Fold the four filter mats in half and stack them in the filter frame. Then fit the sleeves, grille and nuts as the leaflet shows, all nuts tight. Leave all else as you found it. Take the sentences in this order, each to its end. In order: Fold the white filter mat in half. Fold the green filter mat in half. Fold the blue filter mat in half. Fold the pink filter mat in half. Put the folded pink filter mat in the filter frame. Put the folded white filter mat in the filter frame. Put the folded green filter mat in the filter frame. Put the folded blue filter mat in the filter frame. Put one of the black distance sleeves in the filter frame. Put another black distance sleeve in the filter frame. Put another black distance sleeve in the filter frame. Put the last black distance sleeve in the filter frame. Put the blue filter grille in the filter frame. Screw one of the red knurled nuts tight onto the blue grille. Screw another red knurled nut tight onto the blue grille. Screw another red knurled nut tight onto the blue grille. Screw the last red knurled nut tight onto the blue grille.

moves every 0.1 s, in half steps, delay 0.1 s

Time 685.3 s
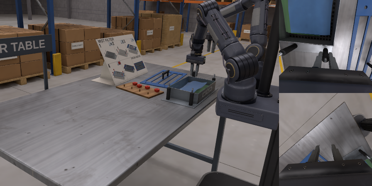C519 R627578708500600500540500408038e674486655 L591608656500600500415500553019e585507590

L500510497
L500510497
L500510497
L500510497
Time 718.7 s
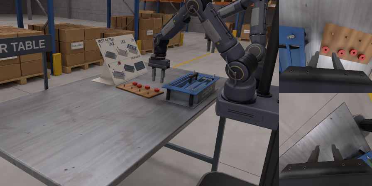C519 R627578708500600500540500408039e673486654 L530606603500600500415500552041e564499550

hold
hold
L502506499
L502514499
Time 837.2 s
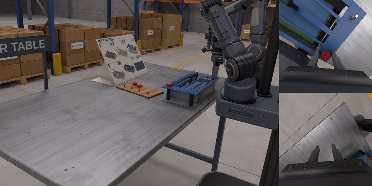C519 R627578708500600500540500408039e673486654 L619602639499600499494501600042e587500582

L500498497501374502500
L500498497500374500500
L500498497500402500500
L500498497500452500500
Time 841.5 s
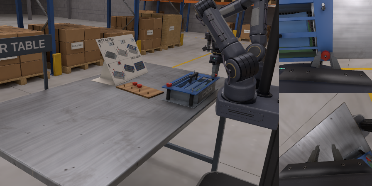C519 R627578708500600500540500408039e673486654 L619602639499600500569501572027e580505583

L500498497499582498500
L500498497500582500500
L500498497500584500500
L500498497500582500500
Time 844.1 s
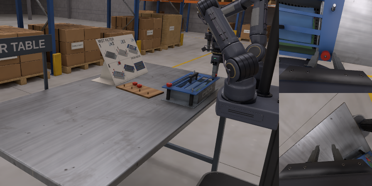C519 R627578708500600500540500408039e673486654 L619602639499600500537501593042e584502583

L500498497500376500500
L500500497501378502500
L500500497501376502500
L502498499502376499500
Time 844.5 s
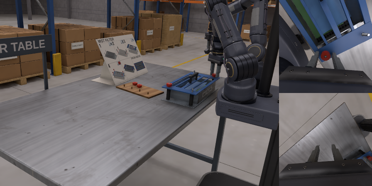C519 R627578708500600500540500408039e673486654 L619603639499600499451501587042e593497582

L500498497502402499500
L502498496500448500500
hold
hold
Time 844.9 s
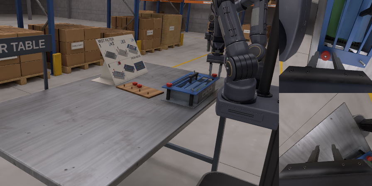C519 R627578708500600500540500408039e673486654 L619602639500600499408500538042e599495581

hold
hold
L499498498500500500495
hold
L500500497500500500495
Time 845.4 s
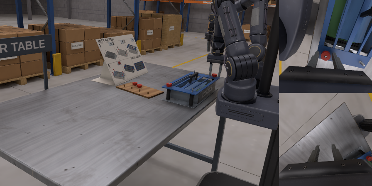C519 R627578708500600500540500408039e673486654 L619602639500600499407500538042e599495581

hold
L500500497501500502495
L500498497
L502498499500500500495
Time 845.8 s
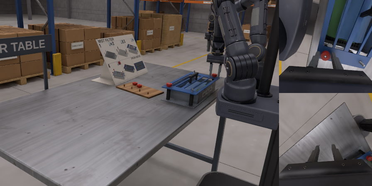C519 R627578708500600500540500408039e673486654 L619603639500600499407500538037e599495581

hold
L500498497500500500495
hold
L500498497500500500495
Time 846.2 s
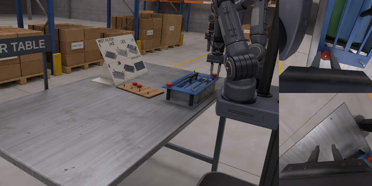C519 R627578708500600500540500408039e673486654 L619602639500600499407500538028e599495581

hold
L500498497500500500495
L500498497500500500504
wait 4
L500498497500518500500
L500500497500550500500
L500500497500574500500
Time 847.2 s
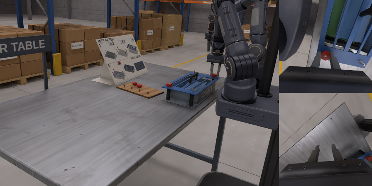C519 R627578708500600500540500408039e673486654 L619602639500600499409500542027e599495581

L500500497500584500500
L500500497500582500500
L500500497500582500500
L500500497500582500500
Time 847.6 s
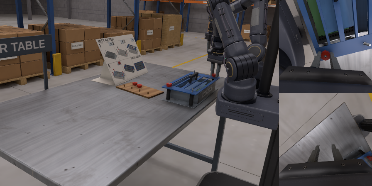C519 R627578708500600500540500408039e673486654 L619602639499600499446500584027e593497582

L500500497500584500500
L500498497500582500500
L500498497500582500500
L500498497500584500500
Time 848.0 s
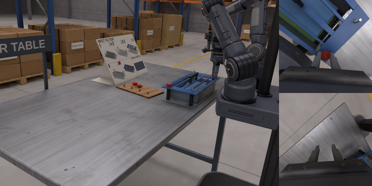C519 R627578708500600500540500408039e673486654 L619602639499600499502501600027e587500583

L500498497499584498500
L500498497499582498500
L500498497500582500500
L500498497500584500500
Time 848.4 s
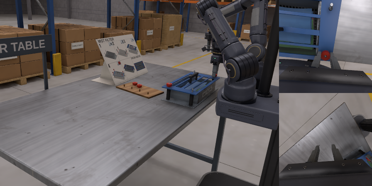C519 R627578708500600500540500408039e673486654 L619602639499600500558501582027e581504583

L500498497500582500500
L500498497500580500500
L500498497499584498500
L500498497499584498500
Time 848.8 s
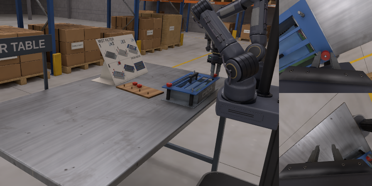C519 R627578708500600500540500408039e673486654 L619602639499600501594501535027e576508584

L500498497500582500500
L500498497500582500500
L500498497500564500500
L500498497500532500500
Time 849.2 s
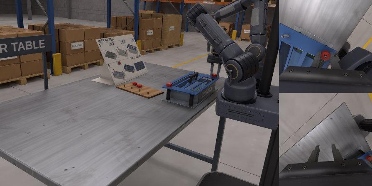C519 R627578708500600500540500408039e673486654 L619603639499600501597501475027e571512585

hold
hold
L500498497500500500515
hold
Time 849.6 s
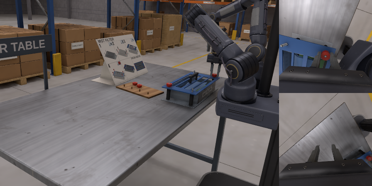C519 R627578708500600500540500408039e673486654 L619603639500600501592501462027e570513585

hold
hold
hold
hold
L500500497500474500500
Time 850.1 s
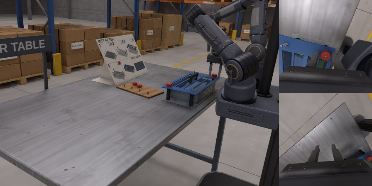C519 R627578708500600500540500408039e673486654 L619602639500600501592501462042e570513585

L502500499500426500500
L502498499501390502500
L500498497501376502500
L500498497500374500500
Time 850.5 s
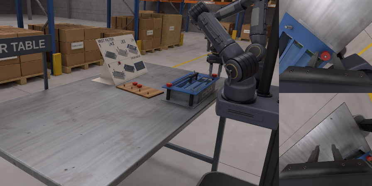C519 R627578708500600500540500408039e673486654 L619603639499600500599501517042e574510585

L500498497500376500500
L500498497501378502500
L502498496501378502500
L500498497500376500500
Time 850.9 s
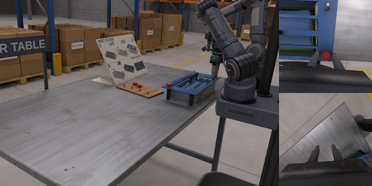C519 R627578708500600500540500408039e673486654 L619603639499600500548501588042e582503583

L500498497500376500500
L500498497501376502500
L503500498501376502500
L502500499500376500500
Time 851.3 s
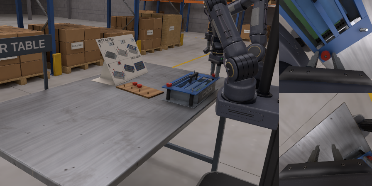C519 R627578708500600500540500408039e673486654 L619603639499600499461501592042e591498582

L499498498500376500500
L500498497501402502500
L502498496501450502500
hold
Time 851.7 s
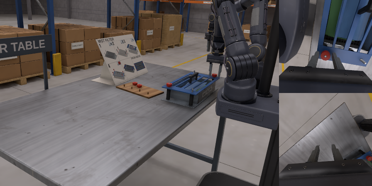C519 R627578708500600500540500408039e673486654 L619603639499600499408500540042e599495581

hold
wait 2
L500500497500500500495
hold
L500498497500500500495
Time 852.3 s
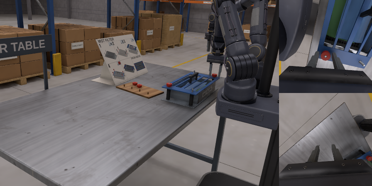C519 R627578708500600500540500408039e673486654 L619603639499600499408500538042e600495581

L500498497
L500498497502500499495
hold
L500498497500500500495
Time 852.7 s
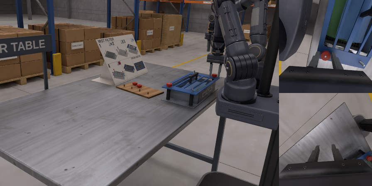C519 R627578708500600500540500408039e673486654 L619603639500600499407500538037e600495581

hold
hold
L500500497500500500495
hold
L500498497500500500495
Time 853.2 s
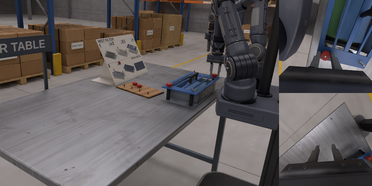C519 R627578708500600500540500408039e673486654 L619603639500600499407500538032e600495581

hold
L500498497500500500495
hold
L500498497500500500495
hold
hold
L500498497500500500504
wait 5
L500498497500518500500
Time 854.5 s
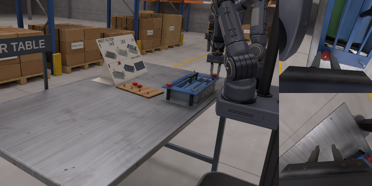C519 R627578708500600500540500408039e673486654 L619603638500600498408501538027e599495581

L500498497500550500500
L500498497502574499500
L502498499502582499500
L502498499500584500500
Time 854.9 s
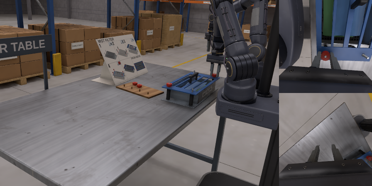C519 R627578708500600500540500408039e673486654 L619603639500600499423501564027e596496582

L502498499500582500500
L502498499500582500500
L500498497500582500500
L500498497500584500500
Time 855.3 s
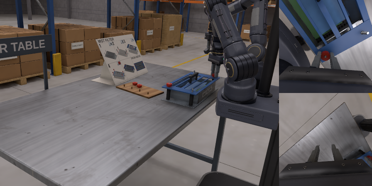C519 R627578708500600500540500408039e673486654 L619603639499600499472501596027e590498582

L500498497500584500500
L500498497500582500500
L500498497499582498500
L500498497499582498500
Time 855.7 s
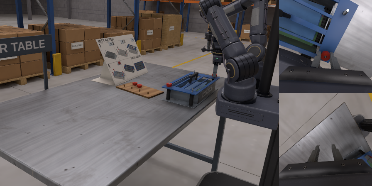C519 R627578708500600500540500408039e673486654 L619603639498600500532501595027e584502583

L500498497500584500500
L500498497500582500500
L500498497500582500500
L500498497500584500500
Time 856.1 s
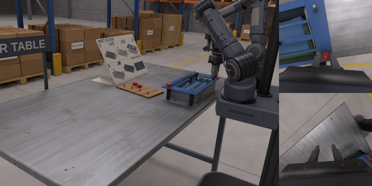C519 R627578708500600500540500408039e673486654 L619603639499600500579501561027e579505584

L500498497499582498500
L500498497499582498500
L500498497500582500500
L500498497500582500500
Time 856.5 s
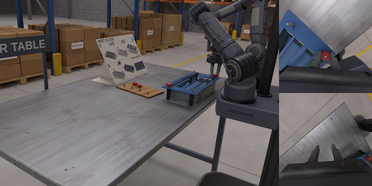C519 R627578708500600500540500408039e673486654 L619603639499600500600501505027e574510585

L500498497500566500500
L500498497500532500500
hold
L500498497500500500500
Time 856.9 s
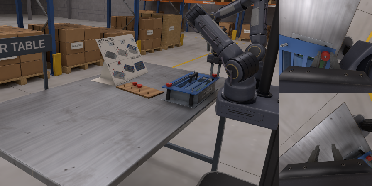C519 R627578708500600500540500408039e673486654 L619603639500600501592501462027e571513585

hold
L500498497500500500515
hold
hold
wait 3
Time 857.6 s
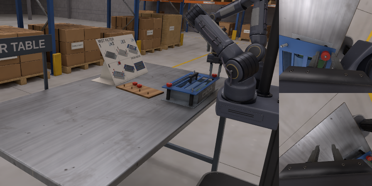C519 R627578708500600500540500408039e673486654 L619603639500600501592501462042e571513585

hold
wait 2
L500500497500474500500
L500500497500426500500
L500498497501390502500
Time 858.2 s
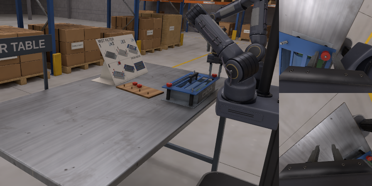C519 R627578708500600500540500408039e673486654 L619603639500600500597500475042e571513585

L502498496501376502500
L502498496500374500500
L500498497500376500500
L499498498501376502500
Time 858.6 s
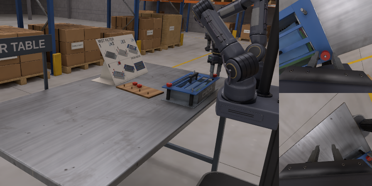C519 R627578708500600500540500408039e673486654 L619603639499600500581501558042e578506584

L500498497501376502500
L500498497501376502500
L502498496502374499500
L500498497500376500500
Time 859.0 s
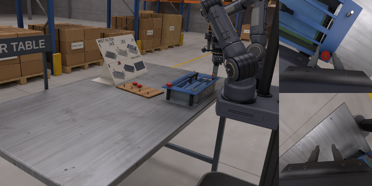C519 R627578708500600500540500408039e673486654 L619603639499600499505501600042e587500583

L500500497500376500500
L502498499501378502500
L502498496501378502500
L500498497500402500500
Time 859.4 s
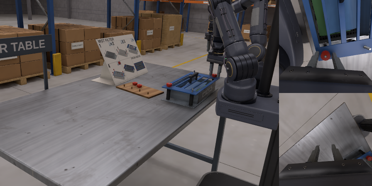C519 R627578708500600500540500408039e673486654 L619603639499600499425500566042e595496582

L499500496500450500500
hold
hold
L502498499
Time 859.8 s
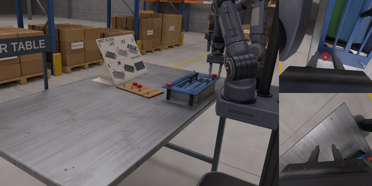C519 R627578708500600500540500408039e673486654 L619603638500600499407500538042e600495581

hold
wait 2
L500498497500500500495
hold
L500500497500500500495
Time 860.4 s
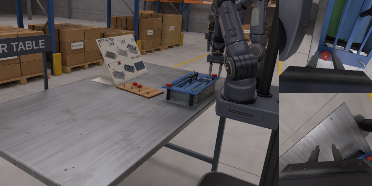C519 R627578708500600500540500408039e673486654 L619603639500600499408500538042e600495581

hold
L500498497500500500495
L500498497
L500498497500500500495
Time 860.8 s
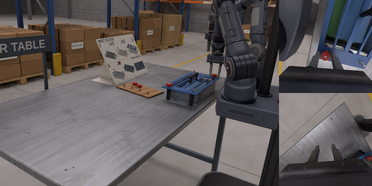C519 R627578708500600500540500408039e673486654 L619603639500600499408500538037e600495581

L500500497500500500495
hold
hold
L500498497500500500495
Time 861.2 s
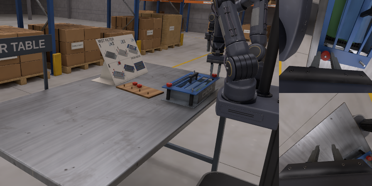C519 R627578708500600500540500408039e673486654 L619603639500600498408500538029e600495582

hold
L500498497502500499495
hold
L500498497500500500495
L500498497500500500504
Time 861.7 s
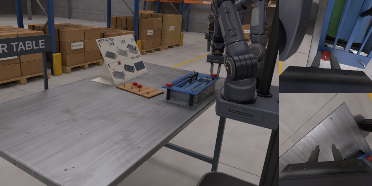C519 R627578708500600500540500408039e673486654 L619603639500600499408501538027e600495581

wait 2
L500498497500518500500
L500498497500550500500
L500498497500574500500
L500498497500582500500
